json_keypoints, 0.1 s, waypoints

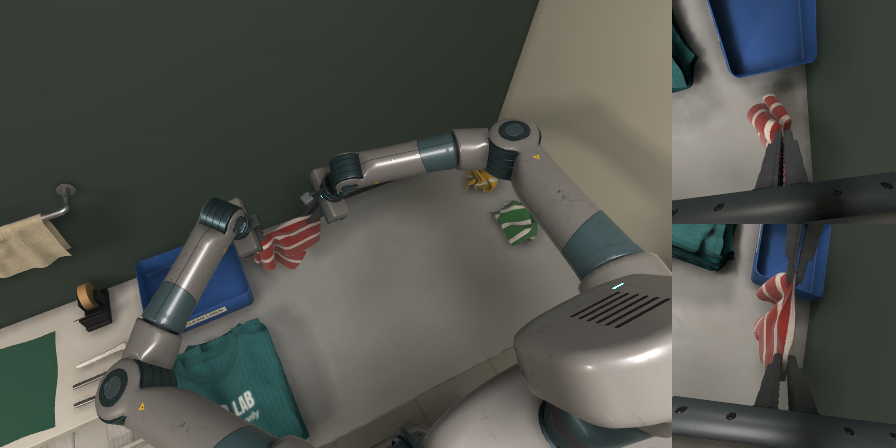R 735 53 266, 39 25 -88, 91 0 40, 11. L 733 199 265, 39 -26 -88, 91 0 40, 4. Base. Camera 73 249 1119, 56 -23 -79, -42 -91 -4
{"right": {"points": [688.2, 22.8, 372.0, 721.1, 53.1, 259.5, 749.3, 53.1, 272.0]}, "left": {"points": [686.4, 230.7, 370.6, 744.0, 199.0, 269.5, 722.4, 199.0, 260.0]}, "base": [0.0, 0.0, 0.000]}

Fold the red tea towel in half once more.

{"right": {"points": [688.3, 22.3, 372.0, 724.0, 52.9, 260.8, 747.1, 52.9, 271.1]}, "left": {"points": [688.1, 231.3, 371.5, 745.5, 199.2, 270.2, 722.0, 199.3, 260.1]}, "base": [-0.1, 0.5, 0.000]}
